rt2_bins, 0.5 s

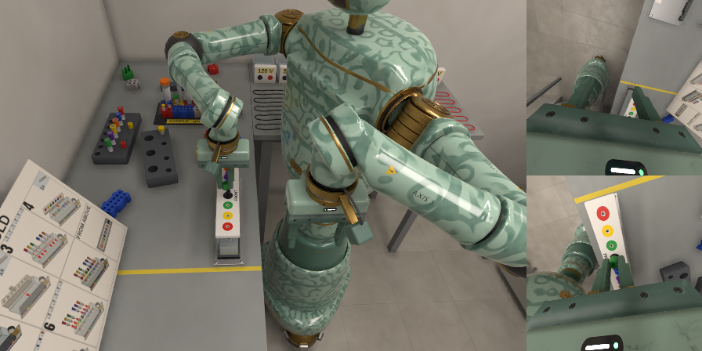R 387 35 188, -1 0 -100, 89 -45 -1, 15. L 362 333 328, -1 0 -100, 90 -43 -1, 68. Base. Camera 619 560 805, -38 -59 -72, -87 50 5

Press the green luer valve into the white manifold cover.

0 127 134 103 127 127 129 254 128 128 128 128 128 128 96 128 128 128
